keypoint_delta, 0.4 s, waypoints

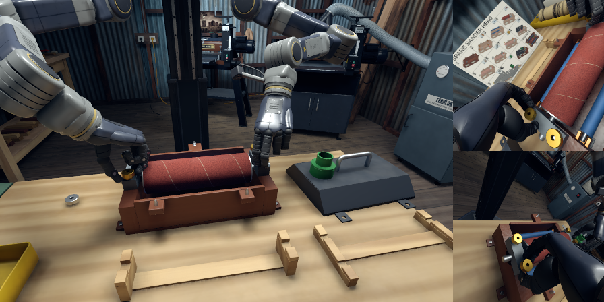R -210 281 418, 1 100 0, 60 0 80, 27, tips 15 25 124, 23 68 125, 6 67 125, -10 40 65, -21 39 59. L 85 279 477, 0 100 1, 27 -1 96, 27, tips 16 -26 125, 24 -68 125, 6 -68 126, -10 -40 66, -21 -39 59. Base. Camera 397, 0 48 88, 100 0 0

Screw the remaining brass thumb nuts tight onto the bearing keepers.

R502501500537499487461500514t500500500i501499500m500502501r500500500l500500500 L502500499462500488533499508t500500500i500500500m500501500r500500500l500500500 B500500500
